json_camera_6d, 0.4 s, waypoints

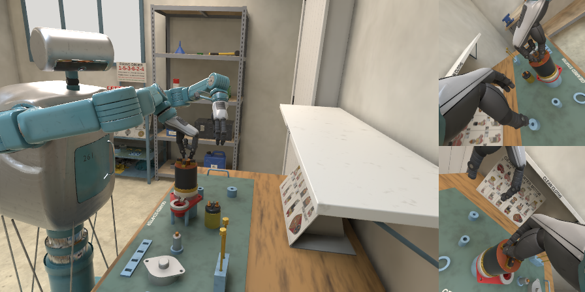R -107 32 938, -2 96 29, 98 7 -18, 0, tips 16 37 125, 16 57 126, 7 45 63. L -6 -29 1036, -4 96 29, -19 -30 94, 71, tips 16 -4 124, 24 -90 125, 7 -90 125. Base. Camera 1327, 4 -95 -30
{"right": {"position": [-0.107, 0.032, 0.938], "rotation": [0.190, -0.284, 0.940, 0.982, 0.070, -0.178], "gripper": 0.000, "thumb": [0.016, 0.037, 0.125], "index": [0.016, 0.057, 0.126], "middle": [0.007, 0.045, 0.063]}, "left": {"position": [-0.006, -0.029, 1.036], "rotation": [-0.980, 0.021, -0.197, -0.194, -0.296, 0.935], "gripper": 0.071, "thumb": [0.016, -0.004, 0.124], "index": [0.024, -0.090, 0.125], "middle": [0.007, -0.090, 0.125]}, "base": [0.000, 0.000, 0.000]}

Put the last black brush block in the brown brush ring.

{"right": {"position": [-0.107, 0.032, 0.938], "rotation": [0.190, -0.284, 0.940, 0.982, 0.070, -0.178], "gripper": 0.004, "thumb": [0.015, 0.033, 0.125], "index": [0.015, 0.061, 0.126], "middle": [0.007, 0.045, 0.063]}, "left": {"position": [-0.006, -0.030, 1.036], "rotation": [-0.980, 0.021, -0.197, -0.194, -0.296, 0.935], "gripper": 0.071, "thumb": [0.015, -0.004, 0.124], "index": [0.023, -0.089, 0.125], "middle": [0.007, -0.091, 0.125]}, "base": [0.000, 0.000, 0.000]}
